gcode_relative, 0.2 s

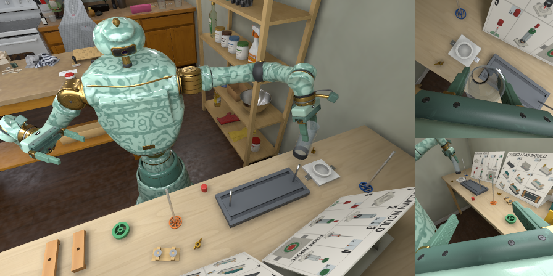R 350 -213 260, 39 88 -27, 92 -38 11, 110. L 433 622 234, 34 22 -91, 55 -83 1, 55. Base. Camera 944 163 770, -72 12 -68, 19 98 -3

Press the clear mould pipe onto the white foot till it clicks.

T2 G91 G1 X-0.8 Y41.7 Z-23.3 A-0.3 B0.3 C3.8 S45.3
